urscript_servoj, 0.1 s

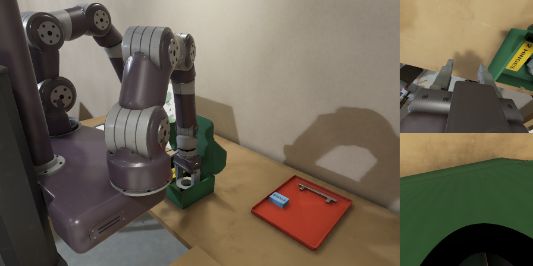R joints -25 29 55 82 0 14 33, 367 -46 829, 0 0 -100, -13 -99 0, 75. L joints 6 2 66 89 0 23 -6, 366 220 916, 1 0 -100, 0 -100 0, 56. Torso joints 765. Base. Camera -229 -571 1396, 71 56 -41, 63 -78 2
servoj([-0.4374, 0.5132, 0.9581, 1.4317, -0.0031, 0.2360, 0.5687]) # right
rq_move(51) # right
servoj([0.1003, 0.0324, 1.1452, 1.5590, 0.0048, 0.3950, -0.1061]) # left
rq_move(103) # left
set_torso([0.765])
set_base([0.000, 0.000, 0.0000])

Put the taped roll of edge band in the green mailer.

servoj([-0.4389, 0.5455, 0.9695, 1.4115, -0.0013, 0.2053, 0.5683]) # right
rq_move(64) # right
servoj([0.1009, 0.0320, 1.1454, 1.5597, 0.0062, 0.3950, -0.1080]) # left
